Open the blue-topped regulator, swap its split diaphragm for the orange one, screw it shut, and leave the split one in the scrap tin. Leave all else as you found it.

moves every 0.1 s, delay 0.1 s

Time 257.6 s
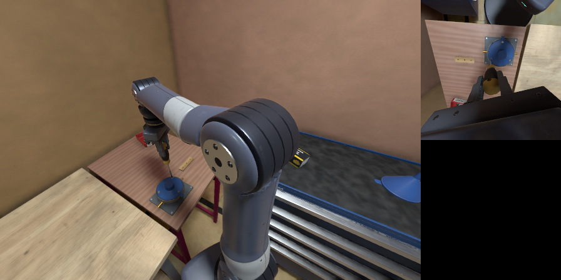C540 R455599349500600500484500401030e512531285

R501497500500454499500
R500499500500443499500
R500500500500441499500
R501500500500442500500
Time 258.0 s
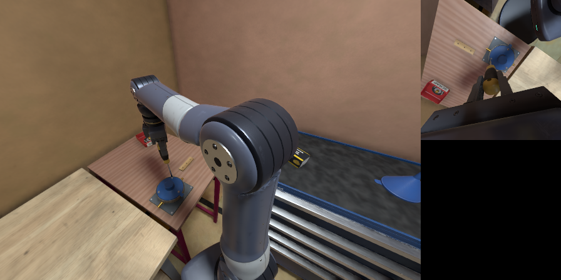C540 R455598349500600500541500409030e512531285

R501499499500443500500
R501499499500442499500
R501499499500442499500
R501500500500442499500
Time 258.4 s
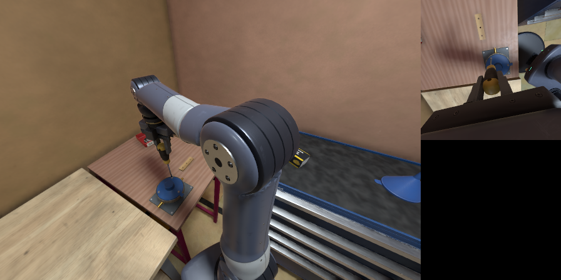C540 R455598349500600500596500473030e512531285

R501500500500440499500
R501500499500441499500
R501499499500442499500
R501499499500441499500
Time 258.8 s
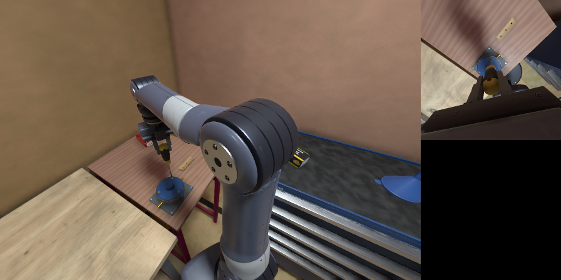C540 R455598349500600500583500556030e512531285

R501499500500442500500
R501499500500441500500
R502500500500441499500
R501500499500441499500
